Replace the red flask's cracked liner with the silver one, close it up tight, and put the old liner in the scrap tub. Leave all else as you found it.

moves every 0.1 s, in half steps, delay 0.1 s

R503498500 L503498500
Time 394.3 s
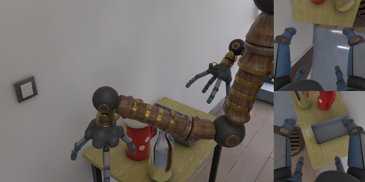C530 R588678550452586479512530595195t500390679i609500679m500609679r391500679e693638491 L467673437489597520598507520195t500610679i610500679m500390679r390500679e573638426

Lt500502499i502500499m500498499r498500499
Lt500510494i510500495m500490495r490500495
Lt500519488i520500489m500480489r480500489
Lt500522483i524500485m500476485r476500485
Lt500517486i519500487m500481487r481500487
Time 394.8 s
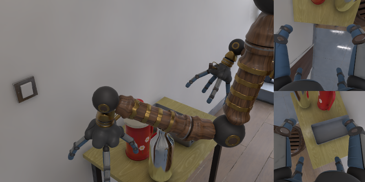C530 R588678550452586480512529595195t500390679i609500679m500609679r391500679e692638491 L467673437489597520598507520195t500624670i623500672m500377672r377500672e573638426

Lt500510491
Lt500503497
hold
hold
B500505496
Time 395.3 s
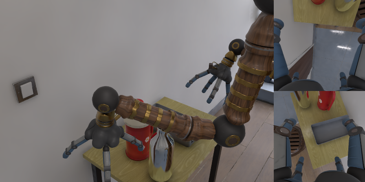C530 R588678550452586480512529595195t500390679i609500679m500609679r391500679e692638491 L467673437489597520598507520195t500637659i637500662m500363662r363500662e573638426

B500516487
R500500497 B500529476
B500539468
B500543466
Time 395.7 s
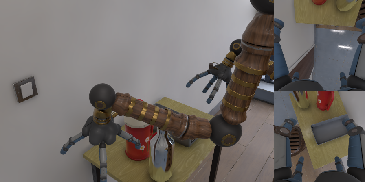C530 R587678549451585482517530594195t500390679i609500679m500609679r391500679e686638481 L460673442489597520599508515195t500637659i637500662m500363662r363500662e563638424

B500540468
B500530476
B500515487
L514490505
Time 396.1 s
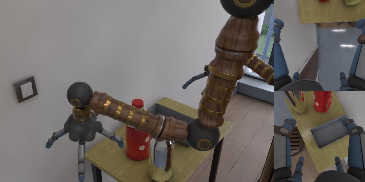C530 R581678543450586487525529592195t500390679i609500679m500609679r391500679e678638470 L445674448492597522600506506195t500637659i637500662m500363662r363500662e551638423

hold
hold
hold
hold
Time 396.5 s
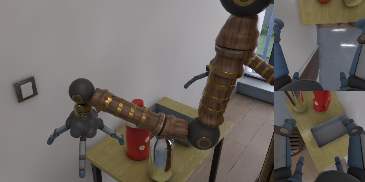C530 R584678545450585486525530592195t500390679i609500679m500609679r391500679e679638471 L449673450491597521600508506195t500637659i637500662m500363662r363500662e551638423

hold
hold
hold
hold
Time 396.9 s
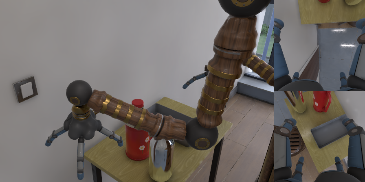C530 R582678544450586486525529592195t500390679i609500679m500609679r391500679e678638471 L447674449492597522600507506195t500637659i637500662m500363662r363500662e551638423

R502498499 L506498501t500499500i499500500m500501500r501500500
R487494493500500497500t500506500i494500500m500494500r506500500 L510506507502500499500t500493506i493500504m500507504r507500504
R466488486502500493500t500512500i489500500m500489500r511500500 L520514520505500496500t500488511i488500507m500512507r512500507
R440480478504502489500t500511500i489500500m500489500r511500500 L536526538510500490500t500495504
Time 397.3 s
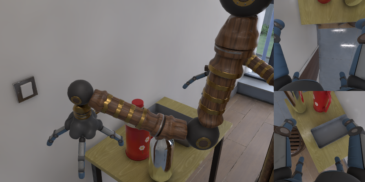C530 R581677543451586487526529592191t500394679i605500679m500605679r395500679e677638472 L449674450493597522600506506195t500633662i633500664m500367664r367500664e553638422

R417474468503502485500t500508500i489500500m500489500r511500500 L549536551516500485500t500502498i500500499m500500499r500500499
R405470465502502483500t500505500i489500500m500489500r511500500 L551538554521500481500t500499501i498500501m500502501r502500501
R402470464505504484500t500505500i489500500m500489500r511500500 L550538552524500479500
R401468463505504484500t500506500i489500500m500489500r511500500 L544532547526498475500t500496504
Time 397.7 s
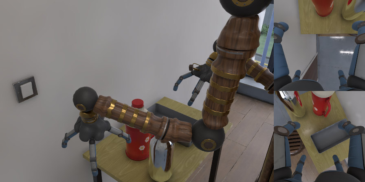C530 R564673537460591489530524592168t500405679i592500679m500592679r408500679e668638480 L458681460502595532600495506195t500630665i628500667m500372667r372500667e556638421

R401466460504502482500t500507500i489500500m500489500r511500500 L540528539526498475500t500494503i489500505m500511505r511500505
R402466462504502482500t500508500i489500500m500489500r511500500 L537526535527500476500t500484506i473500510m500527510r527500510
R404468463503502485500t500508500i489500500m500489500r511500500 L534526534527500476500t500497502i497500502m500503502r503500502
R404468463503502485500t500509500i489500500m500489500r511500500 L532524531527500476500t500495503i493500503m500507503r506500503
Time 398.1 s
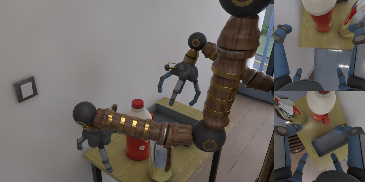C530 R539665528475597494536515592142t500415679i577500679m500577679r423500679e643634493 L468689472521583552596473504195t500617672i609500675m500391675r391500675e556638421

R402466462503502485500t500509500i489500500m500489500r511500500 L529522528526500475500t500503501i510500498m500490498r490500498
R401468463505502484500t500509500i488500500m500488500r512500500 L527520525526498475500t500506497i512500495m500488495r488500495
R402470464505502484500t500509500i488500500m500488500r512500500 L527520525527498476500
R404476463503502485500t500510500i488500500m500488500r512500500 L527520525527500476500
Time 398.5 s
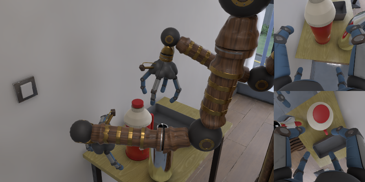C530 R517659520489599498539507592117t500427679i563500679m500563679r437500679e617622500 L474694479535565567589455497195t500622671i621500672m500379672r379500672e553638422

R410486466502502486500t500511500i487500500m500487500r513500500 L525518523525500476500
R432494474503502490500t500512500i494500500m500494500r506500500 L524518522525498476500i501500499m500499499
R459500483502502496500t500513500i495500500m500495500r505500500 L524518522525498476500
R485500494t500512500 L524516522525498476500
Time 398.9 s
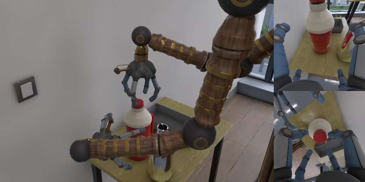C530 R499657514500600500541500591091t500441679i551500679m500551679r449500679e600609500 L479698485545543579579440487195t500625669i625500670m500375670r375500670e547637424

Rt500507498i486500496m500486496r514500496 L524516522526500478500
R506498501t500502500i499500500m500499500r501500500 L521512517521500481500
R504500499500500500500t500502500 L514510512515498486500
L508504507507498492500
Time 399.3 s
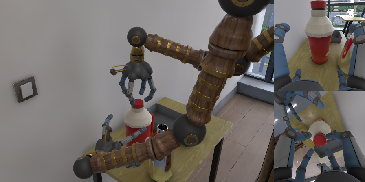C530 R498657513500600500542500591076t500450679i545500678m500545678r455500678e599609500 L484701490549520585569432476195t500625669i625500669m500375669r375500670e540635426

hold
Ri501500500 L503498498500502500500
hold
hold
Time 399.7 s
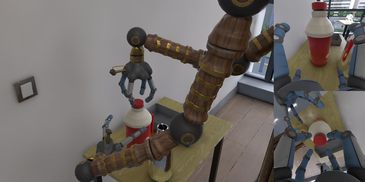C530 R498657513500600500542500591077t500452679i549500679m500549679r451500679e599609500 L484701490550517585567430475195t500625669i625500669m500375669r375500670e538635426

hold
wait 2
R503496498 L504496499
hold
hold
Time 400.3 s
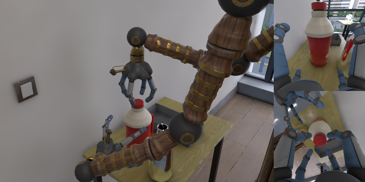C530 R498657513500600500542500591077t500452679i549500679m500549679r451500679e599609500 L484701490550517585567430475195t500625669i625500669m500375669r375500670e539635426

hold
R504506499 L508504507
R506514501 L515512519
R504526502 L525522536
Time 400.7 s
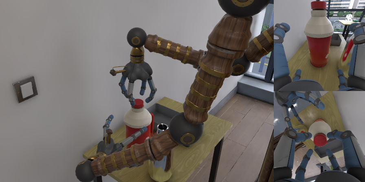C530 R498659513500600500542500591077t500452679i549500679m500549679r451500679e600610500 L486703492550517585567430475195t500625669i625500669m500375669r375500670e539635427

R504532502t500503500i497500500m500496500r504500500 L533532550
R507528502t500508500i491500500m500491500r509500500 L536536556
R506518501t500512500i487500500m500487500r513500500 L534532554t500497502i497500502m500503502r505500503
R504508499t500512500i487500500m500487500r513500500 L535528552t500492506i491500506m500509506r510500506
